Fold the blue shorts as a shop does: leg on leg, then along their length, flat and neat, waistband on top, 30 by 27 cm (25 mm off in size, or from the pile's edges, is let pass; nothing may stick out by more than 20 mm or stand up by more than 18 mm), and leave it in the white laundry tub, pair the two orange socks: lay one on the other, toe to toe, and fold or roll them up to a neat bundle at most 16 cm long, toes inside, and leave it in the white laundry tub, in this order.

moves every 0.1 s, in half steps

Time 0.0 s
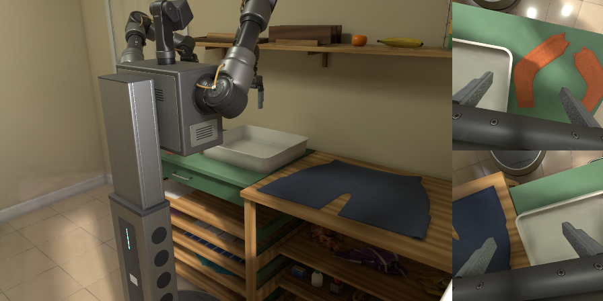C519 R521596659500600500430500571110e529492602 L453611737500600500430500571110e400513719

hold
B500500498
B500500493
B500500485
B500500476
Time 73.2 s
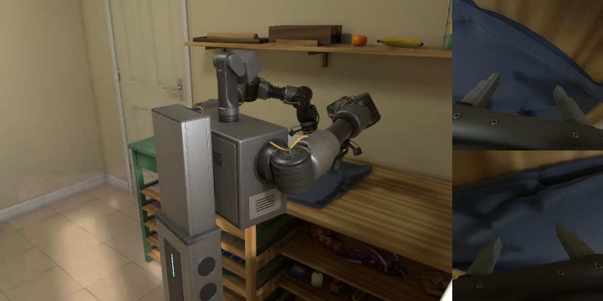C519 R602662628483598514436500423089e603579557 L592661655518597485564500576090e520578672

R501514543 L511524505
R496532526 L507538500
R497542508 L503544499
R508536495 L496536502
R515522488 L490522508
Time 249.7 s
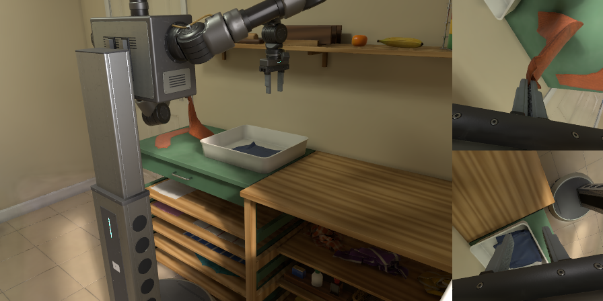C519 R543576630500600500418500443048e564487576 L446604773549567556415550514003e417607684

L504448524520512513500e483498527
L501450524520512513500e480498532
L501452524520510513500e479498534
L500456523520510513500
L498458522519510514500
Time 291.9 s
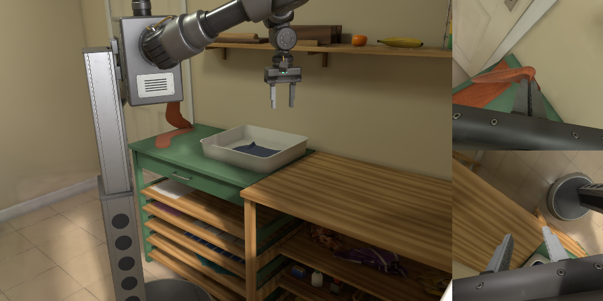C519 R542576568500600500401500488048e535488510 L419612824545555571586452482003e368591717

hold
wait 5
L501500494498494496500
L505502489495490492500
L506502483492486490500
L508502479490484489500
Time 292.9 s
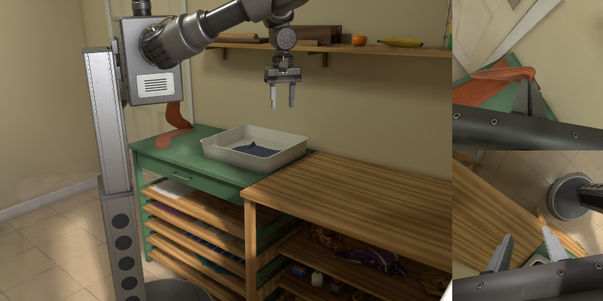C519 R542576568500600500401500488048e535488510 L420612822543555572585449487003e369593716

L508504476490482489500
L509504475489480488500
L509504475489480488500e525524483
L509504475487478487500
L510504473487478487500
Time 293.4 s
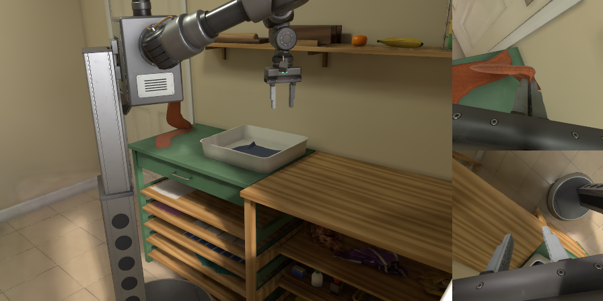C519 R542576568500600500401500488048e535488510 L422613816536558573580440508003e373598711

L510504473487478487500
L510506473489480488500
L509506475489480488500
L509504478489480488500
L508504479489482491500
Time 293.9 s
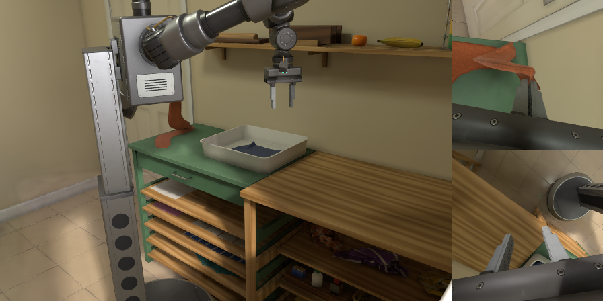C519 R542576568500600500401500488048e535488510 L424614809530562573570434528003e378602708

L507502481491486492500
L505502484493488493500
L501502491496492495500
hold
L500500500
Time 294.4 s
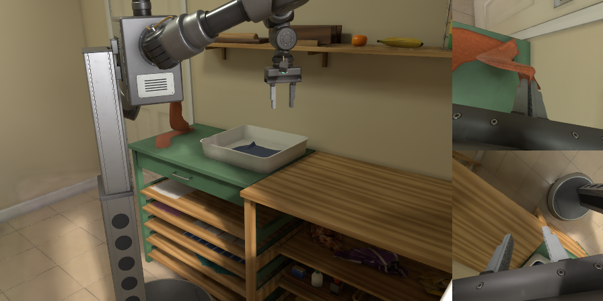C519 R542576568500600500401500488048e535488510 L425615806526564572564432537003e381604706

hold
hold
hold
L500500493498496499500
L499500487496494495500
L497502482494490494500
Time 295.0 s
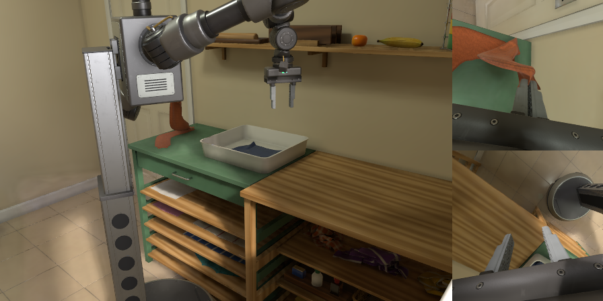C519 R542576568500600500401500488048e535488510 L425615805526565572562432539003e381604706

L496502481494490494500
L497504479493488493500e515510491
L494504480493486493500e517510492
L493508481491486492500
L489510484491486492500
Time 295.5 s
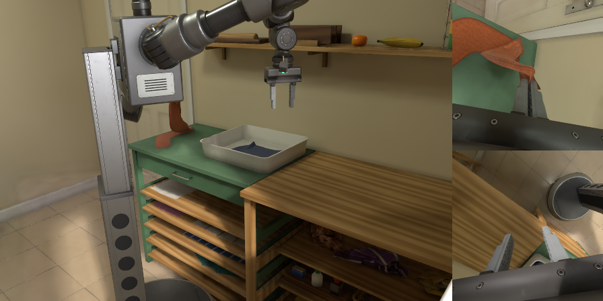C519 R543576568500600500401500488048e535488510 L424616800522567570553431549003e384606704

L488510485491486492500
L486512484491486492500
L486516484490488494500
L485518486492488495500e487498494
L486522489492490495500e479496492
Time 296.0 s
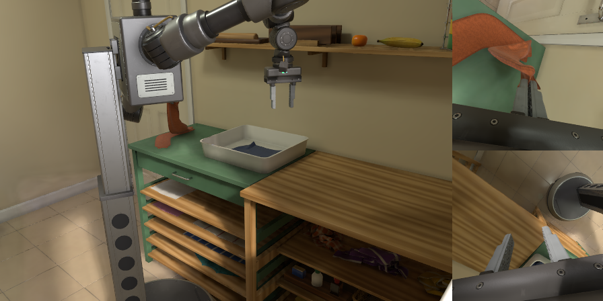C519 R542576568500600500401500488048e535488510 L421619796519571567543432560003e385607703

L487524487492490495500e479498489
L487526487492490495500
L486528489492490495500
L485530490493490496500
L487530490493492496500
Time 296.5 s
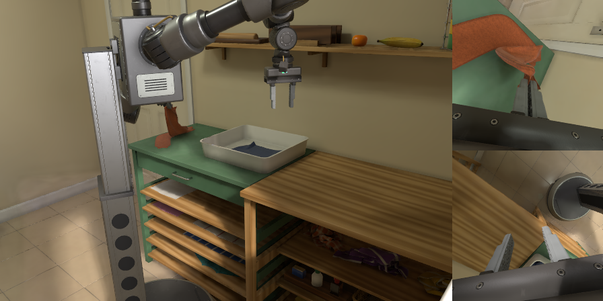C519 R542576568500600500401500488048e535488510 L418625794517575564536435567003e382607700

L489530491493492496500
L488528493493492496500
L489528495495492497500
L490528496495492497500
L493526496495494497500
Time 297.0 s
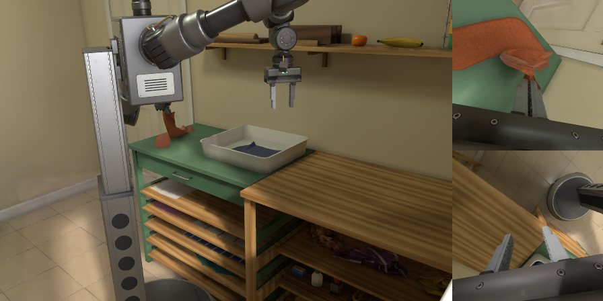C519 R542576568500600500401500488048e535488510 L415633792515578561528438573003e382608696

L493520496495494497500
L495512497
hold
hold
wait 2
L503490507504504500500
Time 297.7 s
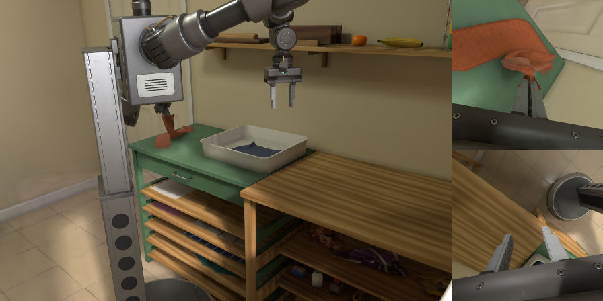C519 R542576568500600500401500488048e535488510 L414636792514579560526439575003e382609695

L506480513506508501500
L509470520508510503500
L510468522508510505500e502494520
L510466525510512506500
L511462528511512505500
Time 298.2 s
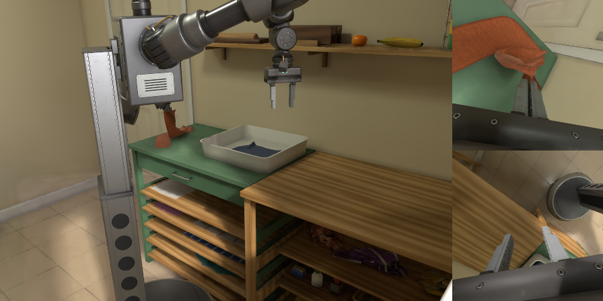C519 R542576568500600500401500488048e535488510 L416629796517575564534435568003e381607699

L511460531513514506500
L512458533513514506500
L511458535512516507500
L512456538515516507500
L513456539515516507500
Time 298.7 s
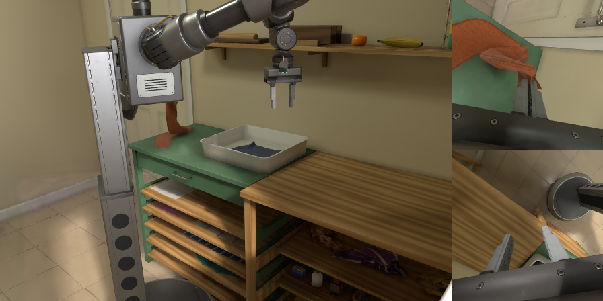C519 R542576568500600500401500488048e536488510 L418620804521570568544431557003e378603706

L514456542515516507500
L513456543515516507500e498482534
L513456548516516505500
L511454550516516505500
L509456553516516505500
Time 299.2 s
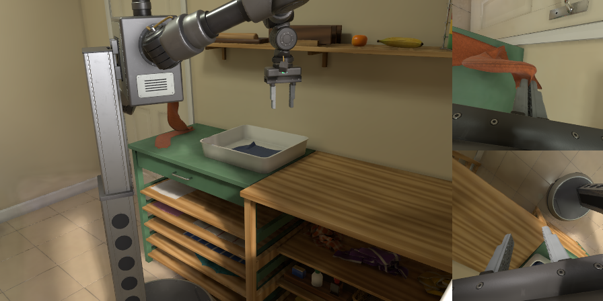C519 R542576568500600500401500488048e535488510 L422608816528561574555427540003e377598715

L509456553516516505500
L508458555515516502500
L510458556515514502500
L510460556515514502500
L512462552515512502500
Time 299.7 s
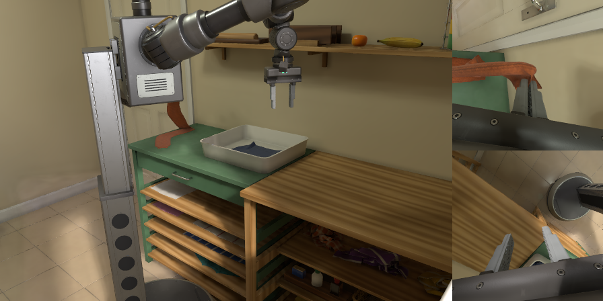C519 R542576568500600500401500488048e535488510 L424598830536553577562425523003e376590724

L513464551516512501500e511478531
L516464550514510500500
L519466549514510500500
L519470545514510500500
L520472543514510500500
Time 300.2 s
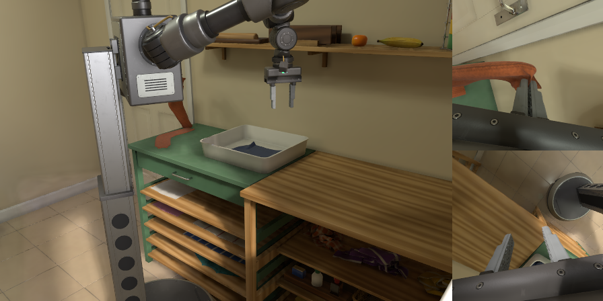C519 R542576568500600500401500488048e536488510 L429590842543543579563423508003e379584732

L520472540513508499500
L520476540512508500500
L519478538512506500500
L519480533510506499500
L517482529508506498500
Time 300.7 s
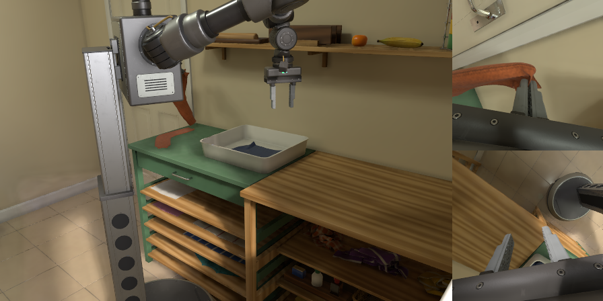C519 R542576568500600500401500488048e536488510 L434584852548535580563422496003e382578739

L516484524507506500500
L509490515
hold
hold
hold
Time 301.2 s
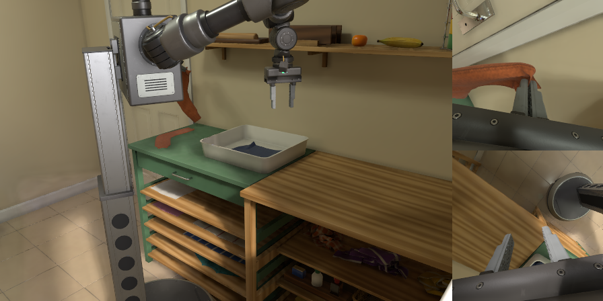C519 R542576568500600500401500488048e536488510 L436582855550533580563423492003e384576742

hold
hold
hold
hold
hold
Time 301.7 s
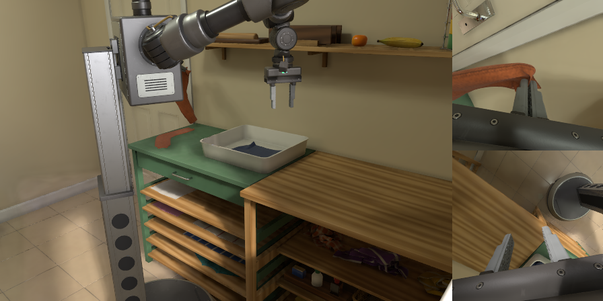C519 R542576568500600500401500488048e536488510 L436582855550533580563423492003e384576742

hold
hold
hold
hold
hold
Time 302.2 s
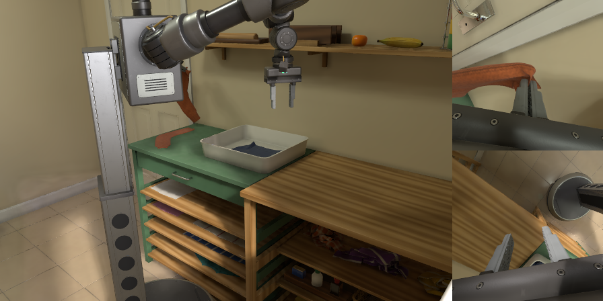C519 R542576568500600500401500488048e536488510 L436582855550533580563423492003e384576742

hold
hold
hold
hold
hold
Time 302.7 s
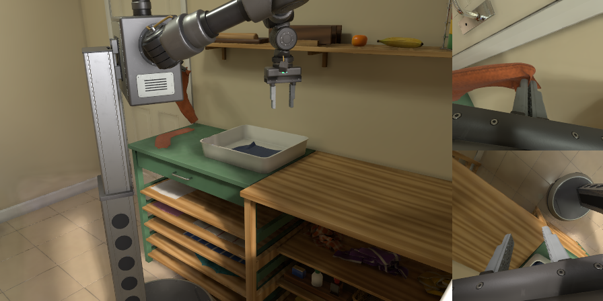C519 R542576568500600500401500488048e536488510 L436582855550533580563423492003e384576742

hold
hold
hold
hold
hold
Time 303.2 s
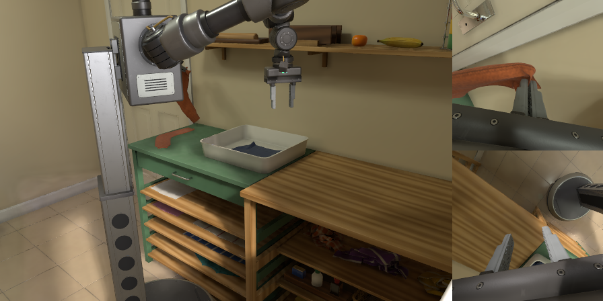C519 R542576568500600500401500488048e536488510 L436582855550533580563423492003e384576742

hold
hold
hold
hold
hold
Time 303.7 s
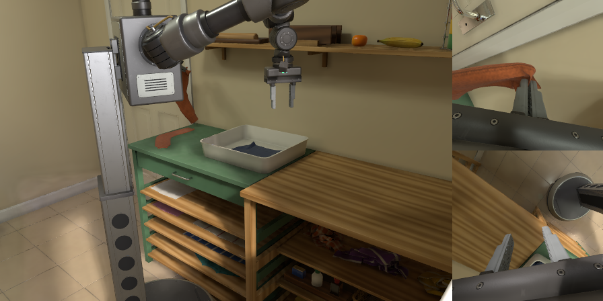C519 R542576568500600500401500488048e536488510 L436582855550533580563423492003e384576742

hold
hold
hold
hold
hold
